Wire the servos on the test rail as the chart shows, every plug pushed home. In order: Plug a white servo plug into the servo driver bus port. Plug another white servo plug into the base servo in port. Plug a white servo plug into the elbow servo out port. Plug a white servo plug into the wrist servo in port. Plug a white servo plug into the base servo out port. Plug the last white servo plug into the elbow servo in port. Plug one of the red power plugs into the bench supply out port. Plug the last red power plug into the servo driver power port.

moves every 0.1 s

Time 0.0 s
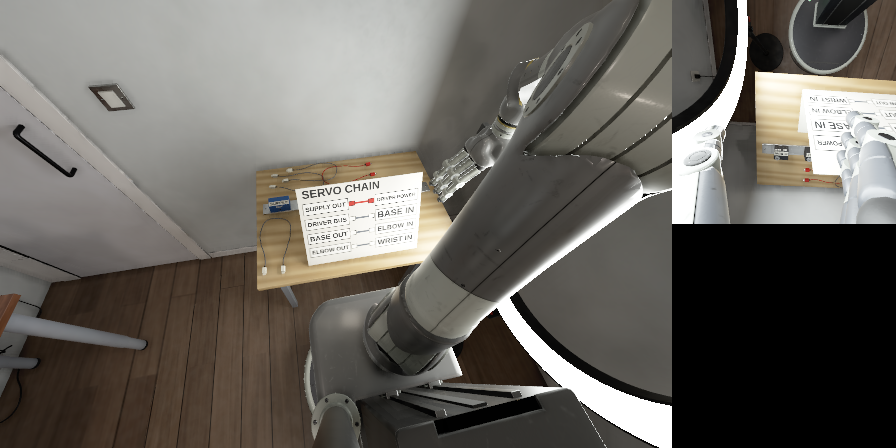C558 R596634367500600500402500481153t500408676i530590678m500590678r470590678e551525288

hold
Ri500503499r500503499
Ri500513494r500513494
Ri500520490r500520490
Ri500527483r500527483
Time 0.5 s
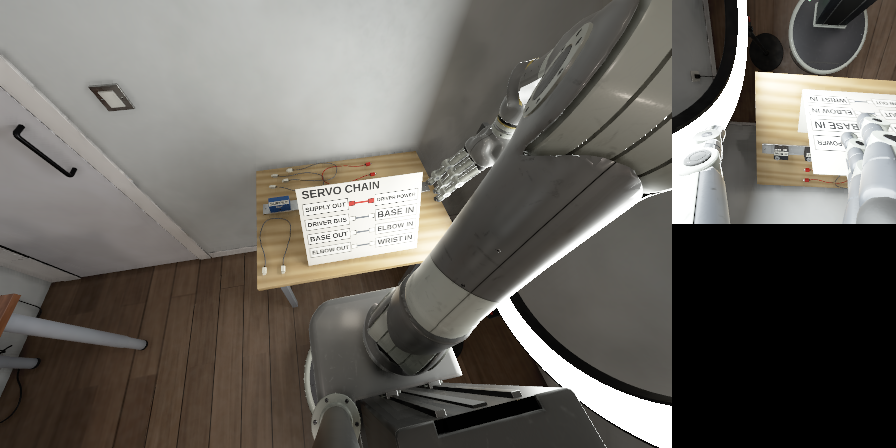C558 R596634367500600500402500481153t500408676i530606671m500590678r470606671e551525288

Ri500521485r500521485
Ri500514489r500514489
Ri500507494r500507494
hold
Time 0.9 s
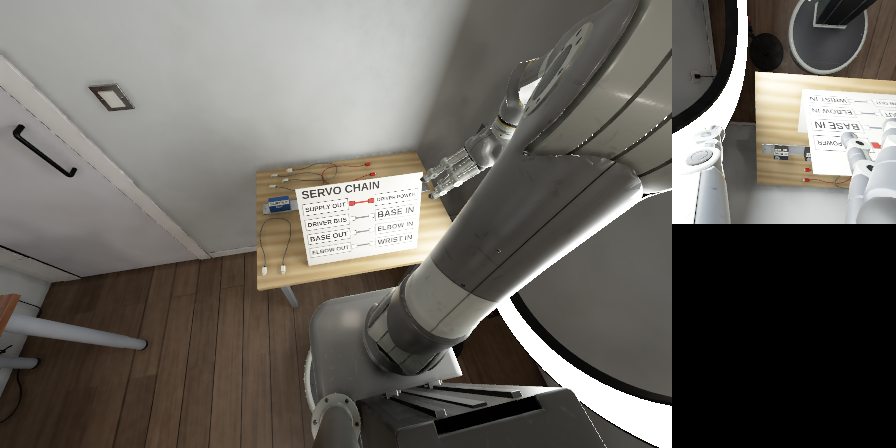C558 R596634367500600500402500481153t500407676i530624657m500590678r470624657e551525288

Rt500501500m500499500
R497499500500501500500t500509500m500491500
R493499500500502499500t500512500m500488500
R485497499500505498500t500511499m500489499
R477495499501510497500t500509499m500490499
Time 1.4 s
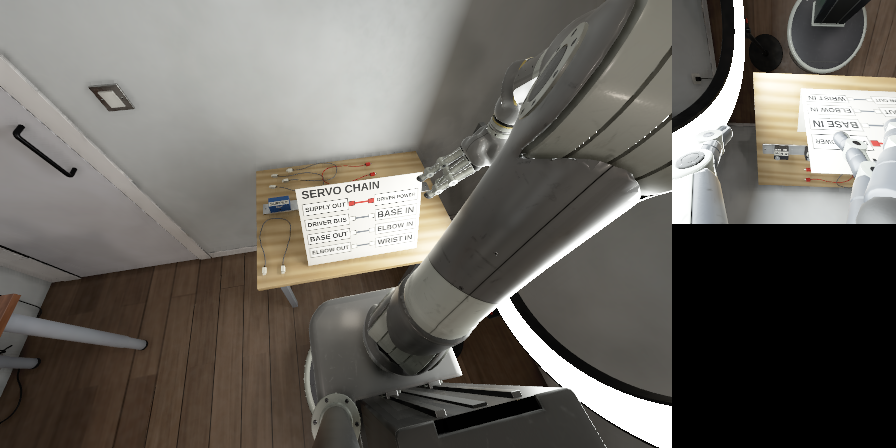C558 R592634366501600500401501485136t500419676i530624657m500578678r470624657e548525287

R471494499500517495500t500507500m500489500
R469494499500523493500t500507500m500488500
R469494499499527493500t500507500m500488500
R468494499498530493500t500507500m500488500
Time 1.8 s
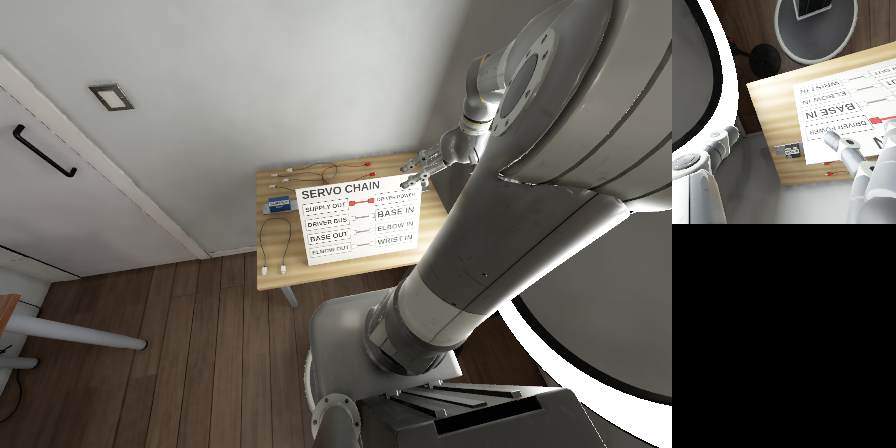C558 R579631366511599498402511519114t500427676i530625657m500564678r470625657e541523282

R467494500497532493500t500508500m500488500
R467494501496533494500t500508500m500488500
R467494501496532495500t500509500m500488500
R468495500495532495500t500509499m500488500
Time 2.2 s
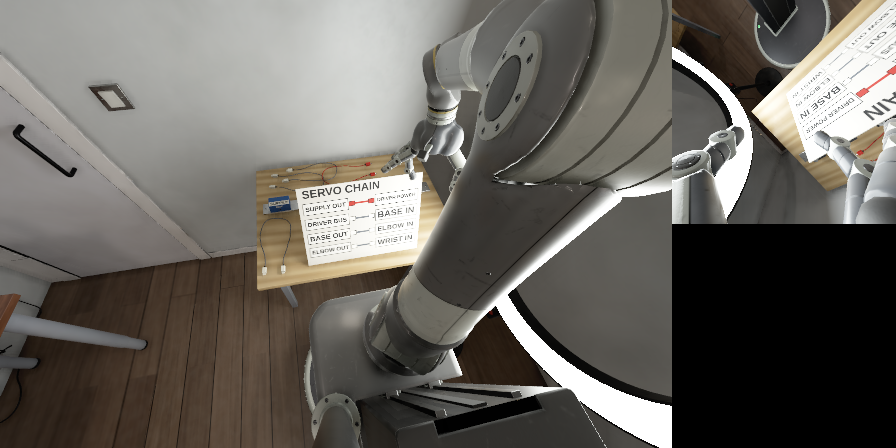C558 R564628366517598486425522562091t500436676i530625657m500549678r470625657e539523285

R468494500494533496500t500510499m500488500
R468494501493532496500t500510500m500488500
R469495500493530497500t500510500m500488500
R471495500493527498500t500511500m500495500
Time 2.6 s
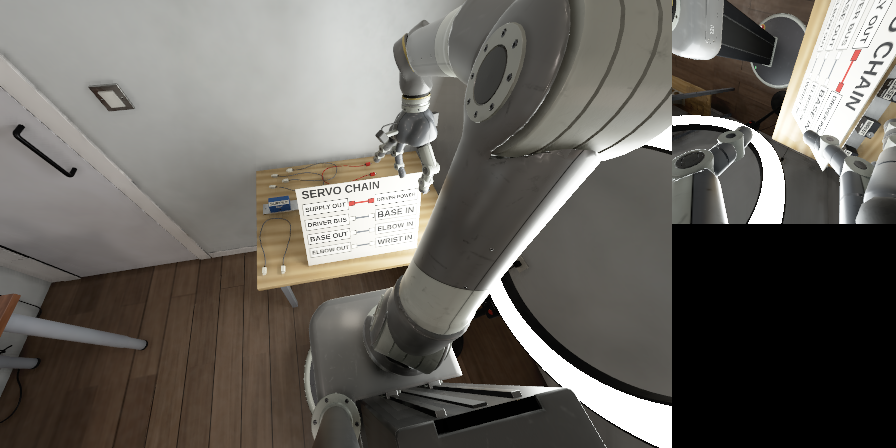C558 R550626365513594469465533588065t500446676i530625657m500535678r470625657e541525294

R473495500494521499500t500512500m500495500
R475496500495515500500t500512500m500496500
R480497499497510500500t500512500
R486497499498505500500t500512500
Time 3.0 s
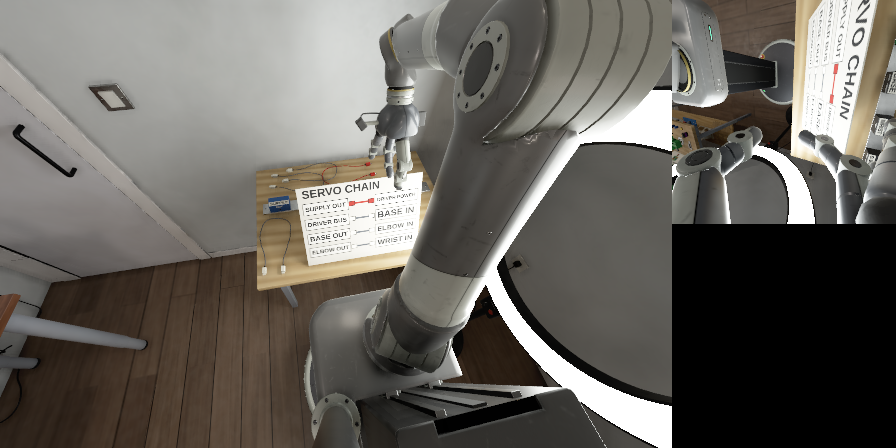C558 R539623365506592461489540591047t500460676i530625657m500529678r470625657e541527299

R493499499t500502499m500495499
R498500500t500507498i500495504m500486496r500495504
R500500500500500501500t500501500i500500501m500498500r500500501
Rt500508499i500497503m500493498r500497503
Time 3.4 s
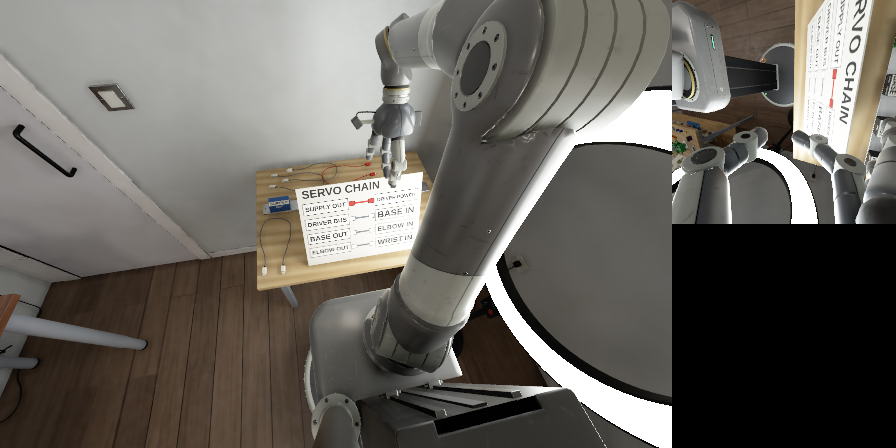C558 R537623365505591459490541591031t500467675i530622659m500520676r470622659e541527300

Rt500503501i500503498m500508502r500503498
R500497500t500502501
R500491500e503492501
R500483500e503483501
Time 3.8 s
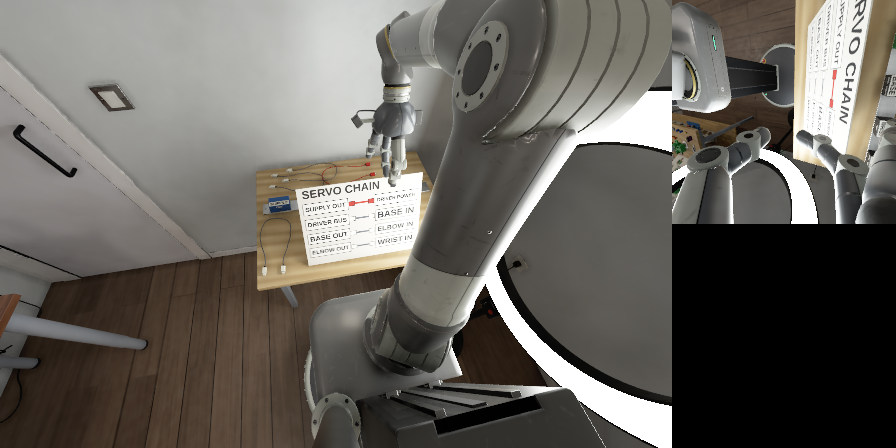C558 R537622365505591459490541591035t500469676i530625657m500527678r470625657e541527300

R501477501e501479500
R500475500e500479499
R500477500e500479499
R500480500e500480500
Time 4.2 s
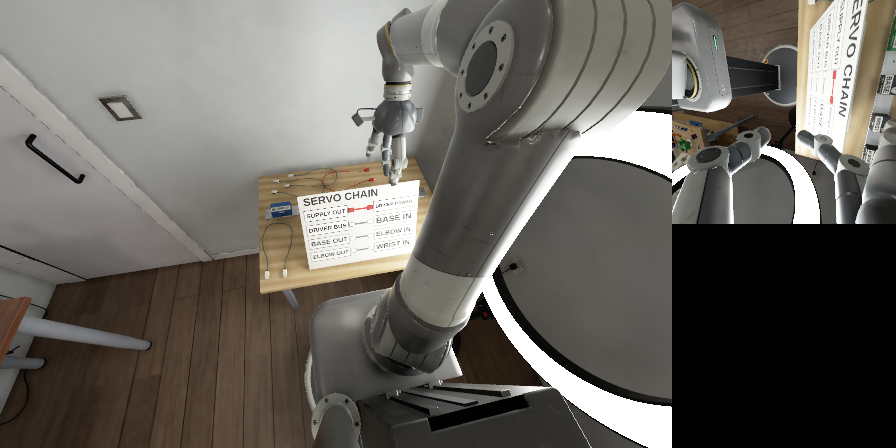C558 R537621365505591460490541591036t500469676i530625657m500528678r470625657e541526299

R500481500e500481501
R500482500e500481501
R500487500e501481502
hold
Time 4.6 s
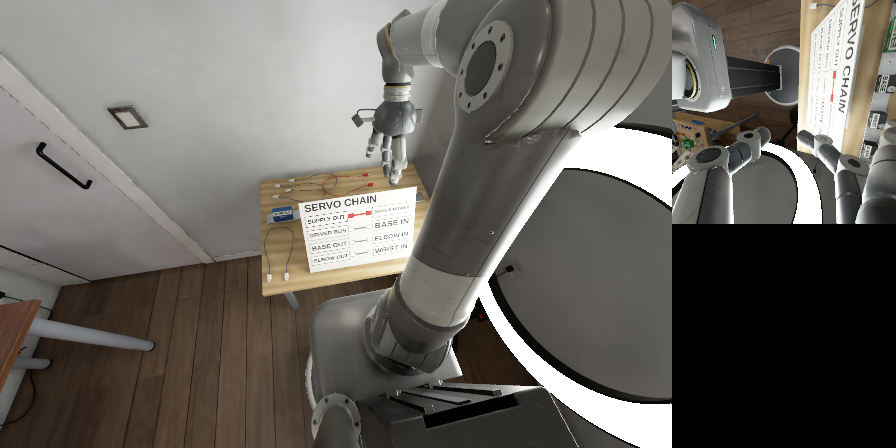C558 R537623365505591460490541591036t500469676i530625657m500528678r470625657e542527300

hold
hold
hold
hold
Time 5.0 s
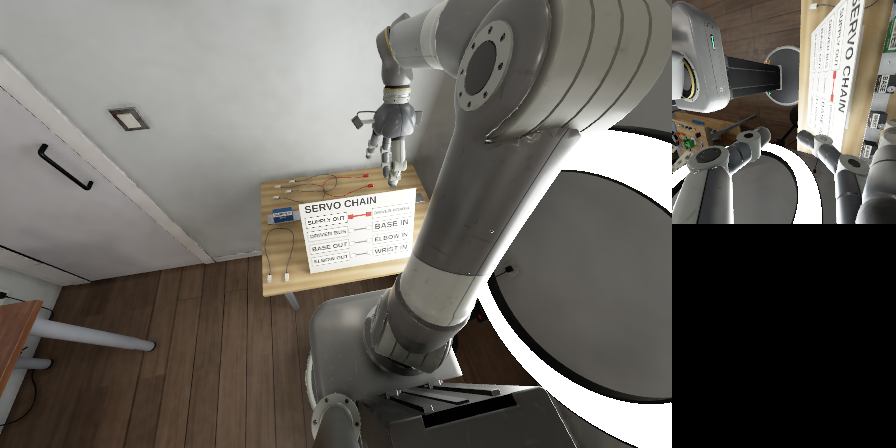C558 R537623365504591460490541591036t500469676i530625657m500528678r470625657e542527300

R500500500 B500500503
B500500514
B500500529
B500500538
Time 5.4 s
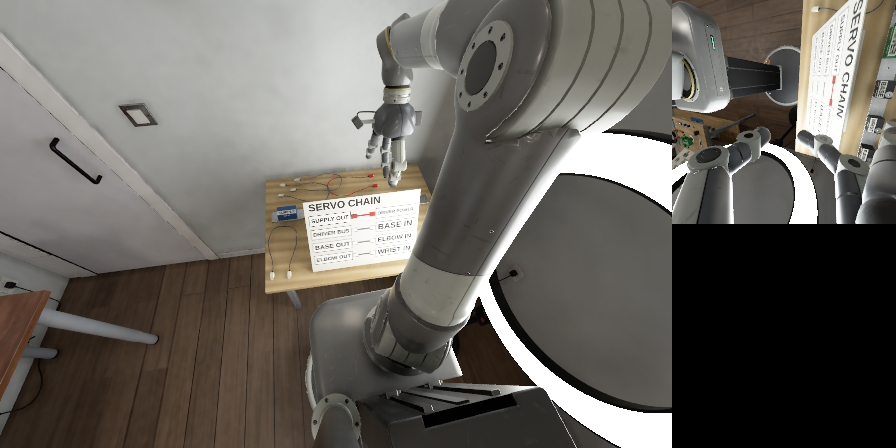C558 R537623365504591460490541591036t500469676i530625657m500528678r470625657e541527300

B500500535
B500500520
B506500505
B519500497
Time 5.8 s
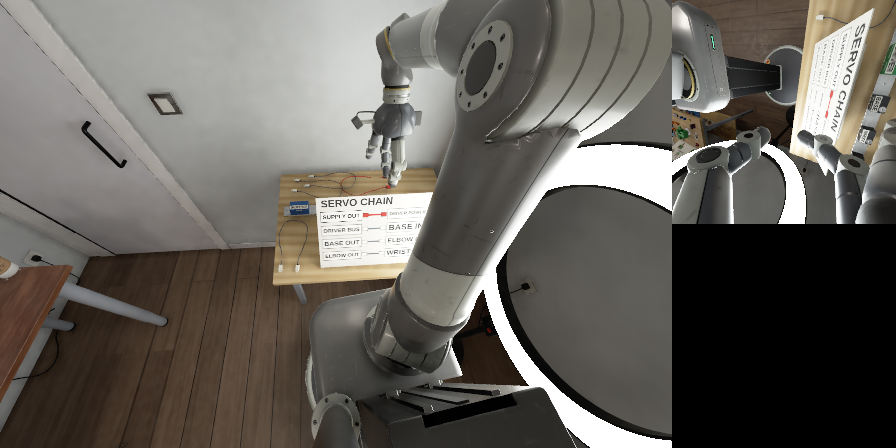C558 R537623365505591460490541591036t500469676i530625657m500528678r470625657e542527301

B534500494
B545500493
B551500493
B550500493
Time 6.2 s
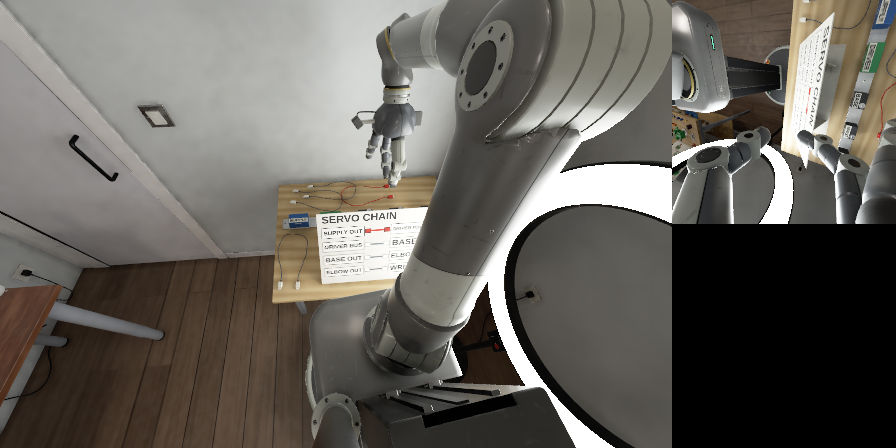C558 R537623365505591460490541591036t500469676i530625657m500528678r470625657e542527300

B543500493
B532500495
B516500497
hold
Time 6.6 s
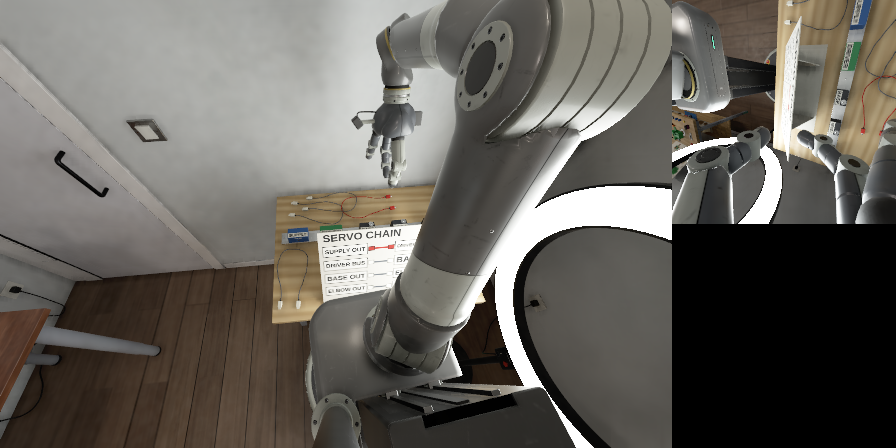C558 R537624364505591459490541591036t500469676i530625657m500528678r470625657e542527299

hold
hold
hold
hold
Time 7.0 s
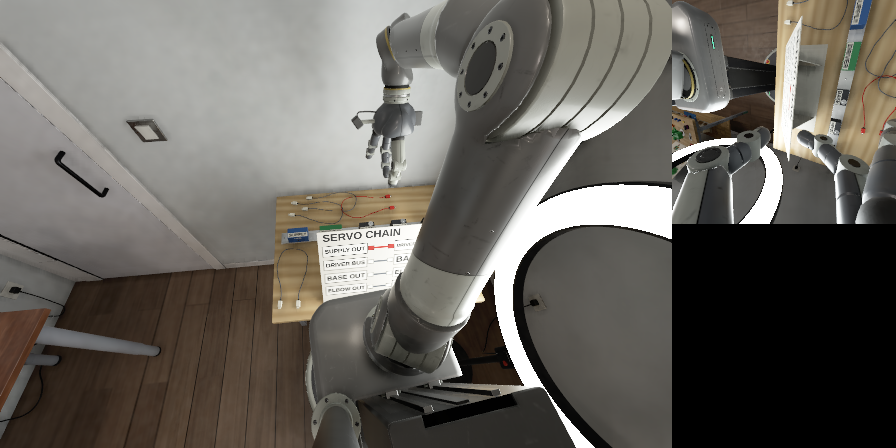C558 R537623365505591460490541591036t500469676i530625657m500528678r470625657e542527299

hold
hold
hold
hold
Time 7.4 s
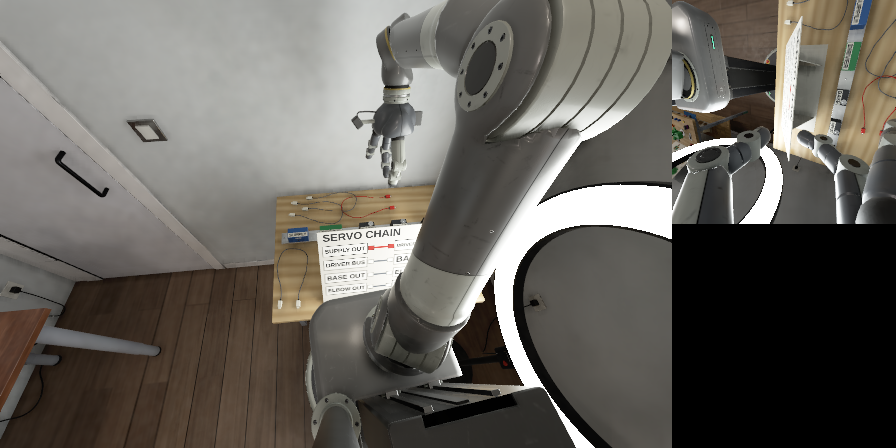C558 R537623365505591460490541591036t500469676i530625657m500528678r470625657e542527300

R500504499
R500510498
R500519497
R501528496
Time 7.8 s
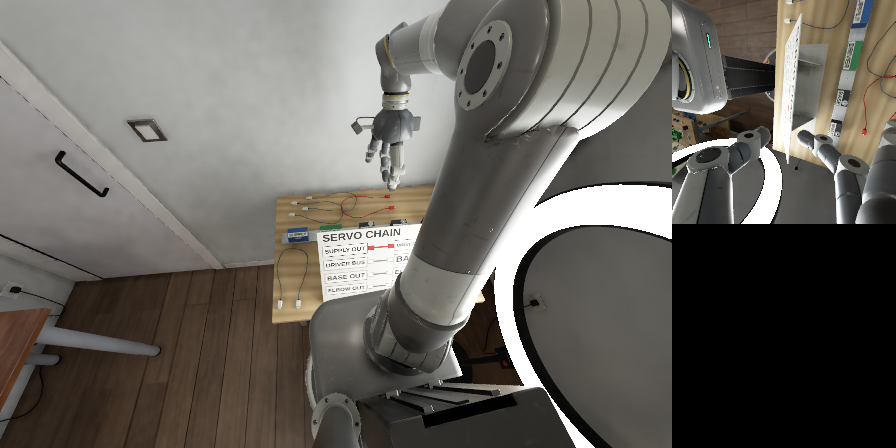C558 R537628364505591459490541591036t500469676i530625657m500528678r470625657e542528301

R501538495
R500546493
R500549492
R501549491
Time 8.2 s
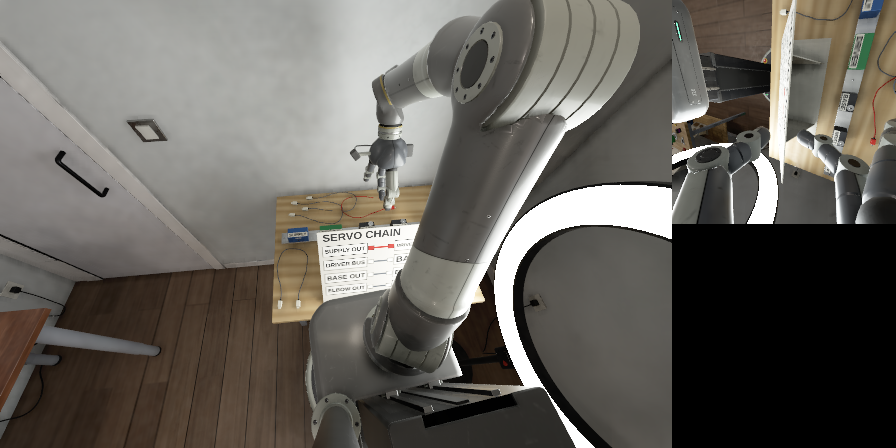C558 R537645362505591459490542590036t500469676i530625657m500528678r470625657e544530308

R501544488
R501536486
R502528486
R502523487
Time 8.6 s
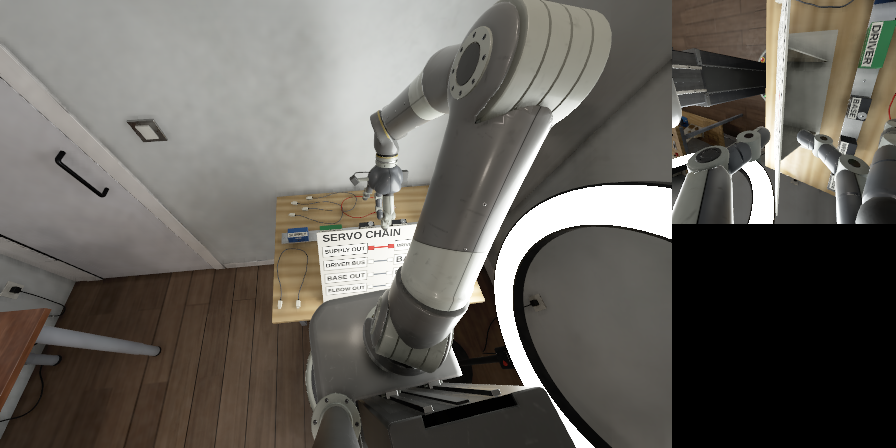C558 R538665355505591459490541590036t500469676i530625657m500528678r470625657e546533313

R501520488
R501518489
R501514491
R501509494
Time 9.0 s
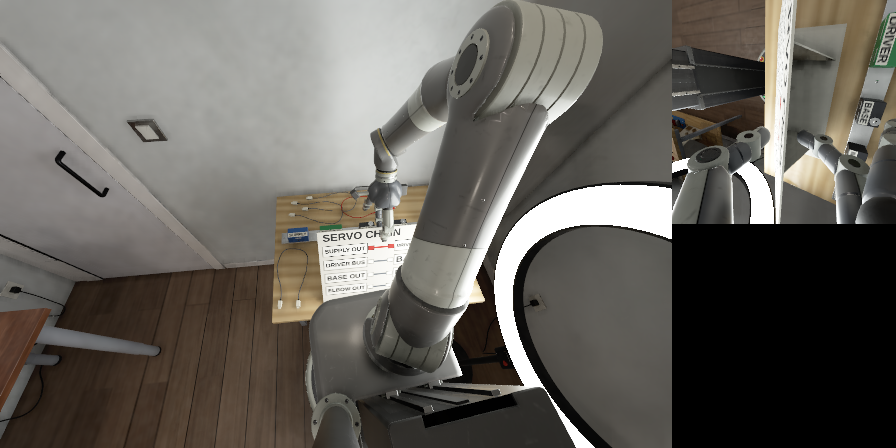C558 R538672351505591459490541591036t500469676i530625657m500528678r470625657e546535315

R500504497
hold
hold
R500500500t500504500m500496500
